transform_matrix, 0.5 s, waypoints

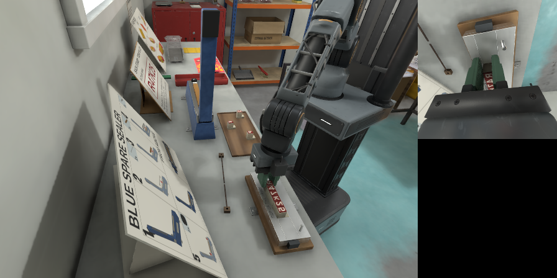R 556 222 59, 0 0 -100, -93 38 0, 18. Base. Camera 924 498 511, -43 -67 -61, -85 52 3
matrix: -0.377 -0.926 0.003 0.556 -0.926 0.377 0.004 0.222 -0.005 -0.001 -1.000 0.059; gripper: 0.018
base: 0.000 0.000 0.000

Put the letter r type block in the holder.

matrix: -0.378 -0.926 0.003 0.557 -0.926 0.378 0.004 0.222 -0.005 -0.002 -1.000 0.058; gripper: 0.032
